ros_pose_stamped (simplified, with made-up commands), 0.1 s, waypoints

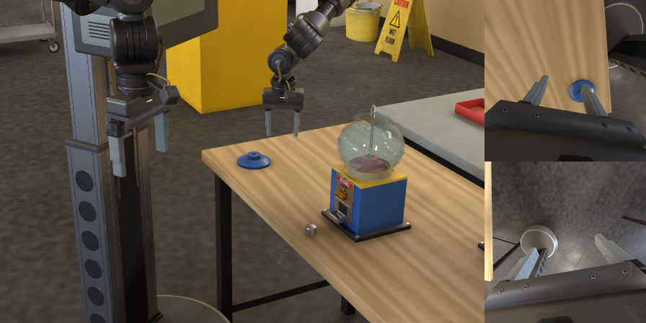R 384 -489 387, 0 0 -100, 0 -100 0, 110. L 263 291 137, 0 0 -100, -91 -43 0, 64. Camera 1130 -1421 909, -46 79 -41, 86 50 0
right_pose: {position: {x: 0.3844, y: -0.4888, z: 0.3869}, orientation: {x: -1.000, y: 0.000, z: 0.000, w: 0.001}}
right_gripper: {position: 0.1100}
left_pose: {position: {x: 0.2627, y: 0.2908, z: 0.1371}, orientation: {x: 0.844, y: -0.536, z: -0.001, w: 0.000}}
left_gripper: {position: 0.0638}

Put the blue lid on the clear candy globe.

right_pose: {position: {x: 0.3842, y: -0.4881, z: 0.3874}, orientation: {x: -1.000, y: 0.002, z: 0.000, w: 0.000}}
left_pose: {position: {x: 0.2060, y: 0.3109, z: 0.0970}, orientation: {x: 0.846, y: -0.533, z: -0.001, w: -0.001}}
